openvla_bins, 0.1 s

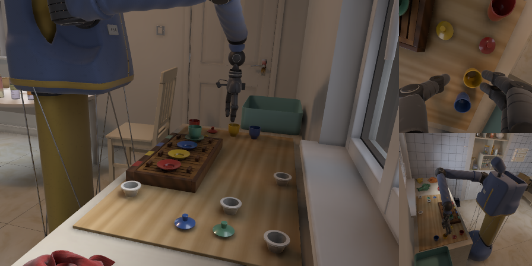R 152 -84 1476, -5 95 30, -1 -30 95, 67, tips 0 -45 176, 15 44 178, -15 44 178. Base. Camera 475, 4 -95 -30

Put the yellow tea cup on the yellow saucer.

132 130 134 128 128 128 113 128 128 128 128 128 128 128 128 128 128 128 128
